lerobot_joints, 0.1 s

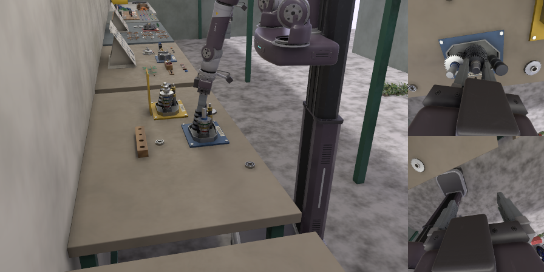R joints 54 27 -6 135 1 24 -55, 240 -434 311, 0 0 -100, 0 -100 0, 94. L joints -15 11 87 67 -23 4 31, 381 107 122, 19 -2 -98, -13 -99 0, 33. Torso joints 919. Base. Camera 394 1502 648, -1 -90 -43, -100 2 -1
{"right_j1.pos": 54.0, "right_j2.pos": 27.4, "right_j3.pos": -6.3, "right_j4.pos": 135.4, "right_j5.pos": 0.6, "right_j6.pos": 23.5, "right_j7.pos": -54.6, "right_grip.pos": 100, "left_j1.pos": -15.3, "left_j2.pos": 10.8, "left_j3.pos": 86.8, "left_j4.pos": 67.2, "left_j5.pos": -22.8, "left_j6.pos": 4.4, "left_j7.pos": 30.5, "left_grip.pos": 35, "t1.pos": 919.3, "forward.pos": 0.0, "left.pos": 0.0, "turn_left.pos": 0.0}

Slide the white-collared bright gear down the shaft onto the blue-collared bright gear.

{"right_j1.pos": 54.0, "right_j2.pos": 27.4, "right_j3.pos": -6.3, "right_j4.pos": 135.4, "right_j5.pos": 0.6, "right_j6.pos": 23.5, "right_j7.pos": -54.6, "right_grip.pos": 100, "left_j1.pos": -15.3, "left_j2.pos": 10.6, "left_j3.pos": 86.6, "left_j4.pos": 67.6, "left_j5.pos": -22.7, "left_j6.pos": 4.4, "left_j7.pos": 30.4, "left_grip.pos": 41, "t1.pos": 919.3, "forward.pos": 0.0, "left.pos": 0.0, "turn_left.pos": 0.0}
